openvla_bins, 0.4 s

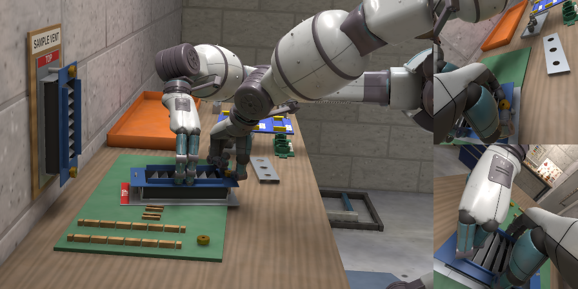R -75 55 1459, -8 96 25, 13 26 -96, 97, tips 21 0 153, 30 117 154, 6 118 154. L 25 74 1475, -6 95 29, 56 28 -78, 12, tips 24 -35 133, 26 -81 135, 9 -54 93. Base. Camera 512, 5 -96 -26

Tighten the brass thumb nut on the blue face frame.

128 128 128 128 128 128 176 128 128 128 128 128 128 128 128 128 128 128 128 128 128 128 13 128 126 128 128 132 128 128 128 128 128 128 128
